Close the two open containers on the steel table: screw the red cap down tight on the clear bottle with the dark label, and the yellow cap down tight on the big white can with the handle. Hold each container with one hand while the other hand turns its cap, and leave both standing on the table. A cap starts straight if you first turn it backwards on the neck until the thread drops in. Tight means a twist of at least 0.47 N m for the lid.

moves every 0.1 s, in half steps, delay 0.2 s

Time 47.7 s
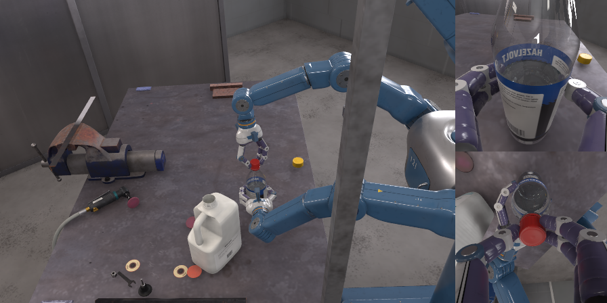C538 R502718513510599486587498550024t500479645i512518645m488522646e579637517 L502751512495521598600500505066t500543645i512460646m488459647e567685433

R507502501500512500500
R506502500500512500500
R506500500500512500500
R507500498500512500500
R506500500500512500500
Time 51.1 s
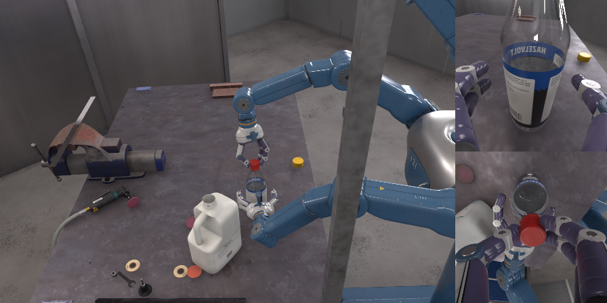C538 R501718514508599485593498537024t500479645i512518646m488522646e580637518 L503749500493521598600500507102t500560645i512441647m488441647e566677428

R509490549499504499500t500530485i500481492m500472487 L512488457
R511496565500506497500t500532484i500480492m500471487 L510490468
R510504572501506496500 L509494487
R513510575500506494500 L508494494
R517514564500506494500 L508496500
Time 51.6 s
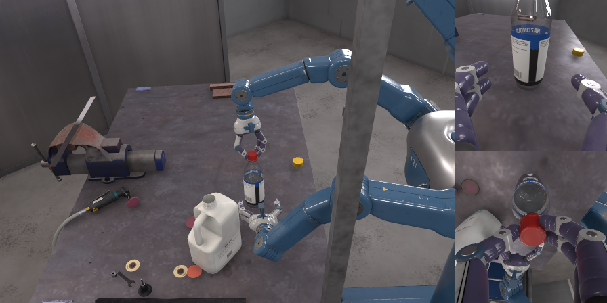C538 R499715526507599485594498534024t500479645i512518646m488522646e579640527 L504748490493521598600500507102t500560645i512441647m488441647e564673422

R521518554500506494500
R526522537498504493500
R526526522
R527526506
R531526496
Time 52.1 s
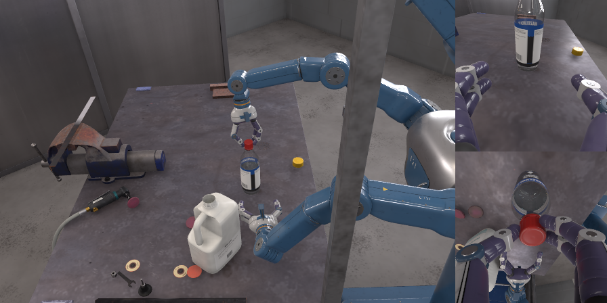C538 R497717542507598484596498529024t500480645i512518646m488522646e577647535 L504748490493521598600500507102t500560645i512441647m488441647e564673422

hold
hold
hold
hold
R531516493500500494500
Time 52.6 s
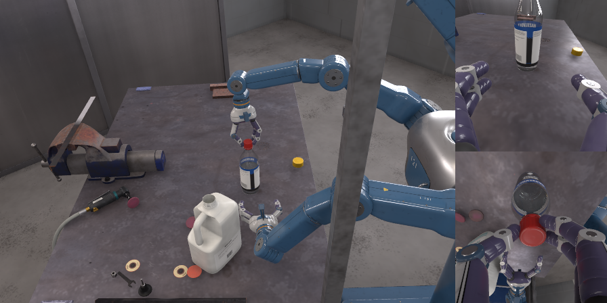C538 R497718543507599484596498529023t500480645i512518646m488522646e576647535 L504748489493521598600500507102t500560645i512441647m488441647e564673422

hold
hold
hold
Rt500529486i500482493m500473488 L517494496500496500500t500502500i500498500m500498500
R528518493t500514495i500492497m500487496 L528490488500492500500t500513500i500486500m500486500
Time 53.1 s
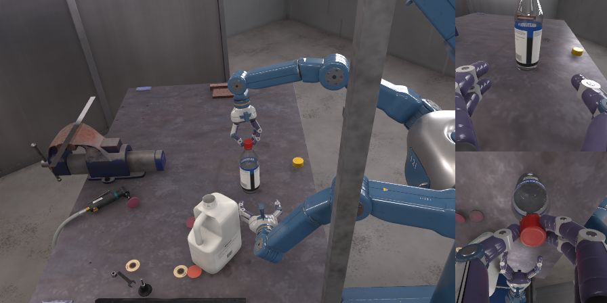C538 R497718543506599485596498529023t500480645i512518646m488522646e577646535 L504748490493521598600500507102t500560645i512441647m488441647e564673422

R529520492t500499500i500501500m500501500 L538484470500484500500t500511501i500488500m500488500
R531520493497500492500t500497500i500503500m500502500 L545480454500474500500i500489500m500489500
R531512493t500496500i500504500m500504500 L539478440500466500500t500505500
R531500493t500487500i500515500m500513500 L524474430499458501500m500498500
R532484494500494494500t500476499i500524500m500522500 L497472427499456501500
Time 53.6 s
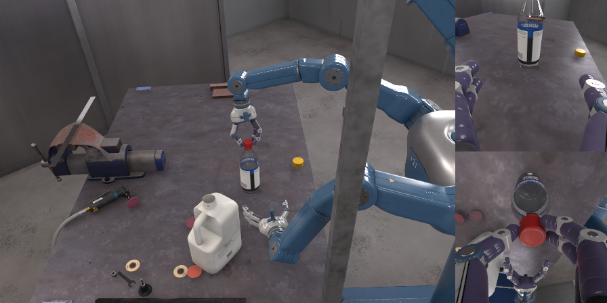C538 R497718543507598484596498529029t500477646i512520646m488524646e576648535 L511745481477521595597500523126t500572646i512427647m488427647e568658422

R539474496498482496500t500480499i500520500m500516500 L473472426500458500500
R548472501496464499500t500489500i500512500m500509500 L448472430503462500500
R556478508493446502500t500498500 L432472438503466500500
R559490516493428505500 L429474450501472501500
R562502522495416509500 L438480464500480500500
